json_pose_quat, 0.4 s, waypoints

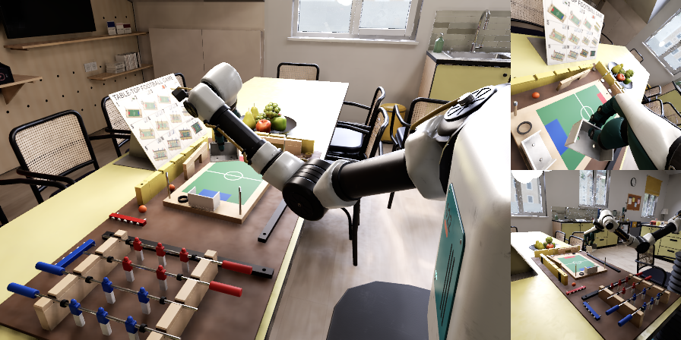R 571 -512 938, 0 -3 -100, 44 -90 3, 0, tips 14 40 124, 23 52 125, 6 54 125, -10 43 56, -22 42 51. Base. Camera 158 243 1286, 34 -83 -45, -92 -38 0
{"arm": {"position": [0.571, -0.512, 0.938], "rotation": [0.014, 0.974, 0.228, -0.003], "gripper": 0.000, "thumb": [0.014, 0.040, 0.124], "index": [0.023, 0.052, 0.125], "middle": [0.006, 0.054, 0.125], "ring": [-0.010, 0.043, 0.056], "little": [-0.022, 0.042, 0.051]}, "base": [0.000, 0.000, 0.000]}

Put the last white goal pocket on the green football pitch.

{"arm": {"position": [0.572, -0.512, 0.937], "gripper": 0.001, "thumb": [0.016, 0.054, 0.119], "index": [0.022, 0.045, 0.122], "middle": [0.005, 0.047, 0.122], "ring": [-0.011, 0.043, 0.055], "little": [-0.021, 0.041, 0.052]}, "base": [0.050, -0.111, 0.038]}
